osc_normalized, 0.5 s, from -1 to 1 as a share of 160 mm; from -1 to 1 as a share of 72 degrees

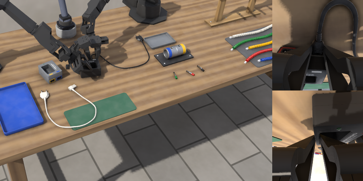R 354 -64 848, 21 68 -70, -95 31 1, 7. L 287 -12 822, 30 -7 -95, 29 96 2, 18. Camera 1464 -692 1910, -57 46 -68, 58 82 6

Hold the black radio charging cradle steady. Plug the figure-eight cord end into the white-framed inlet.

[0.000, 0.000, 0.000, -0.002, 0.000, 0.002, 1.00, 0.015, -0.003, 0.000, -0.002, -0.001, -0.007, 0.77]
